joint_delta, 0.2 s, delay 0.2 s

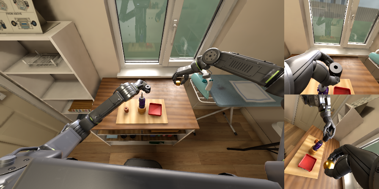R joints 94 49 -101 86 120 -54 -49, 557 -177 351, 0 0 -100, 26 97 0, 22, tips 12 21 104, 20 55 105, 5 56 105, -8 36 47, -18 35 42. L joints 29 23 -44 114 11 -68 92, 541 10 303, 25 -66 -71, -93 -36 1, 31, tips 12 -14 104, 20 -58 106, 5 -57 105, -9 -35 47, -18 -35 43. Torso joints 879. Base. Head 5 52. Camera 129 6 762, 61 5 -79, 8 -100 0

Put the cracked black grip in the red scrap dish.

R501500500501500500501485t501514496i499492498m500493498r500500500l500500500 L463333424335249499645485t503479495i498514496m500509497r500500500l500501501 B500500500
